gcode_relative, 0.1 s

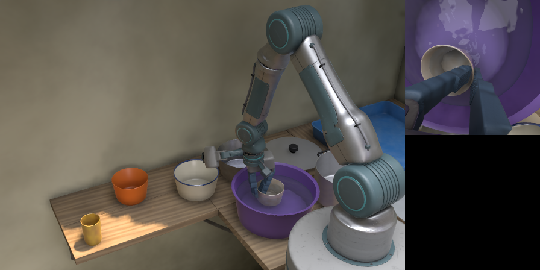R 361 267 875, 4 -12 -99, -29 95 -13, 4. Base. Camera -962 225 1906, 84 14 -52, 16 -99 0

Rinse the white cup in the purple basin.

G91 G1 X-13.9 Y4.8 Z-0.6 A0.0 B0.0 C0.0 S0.0
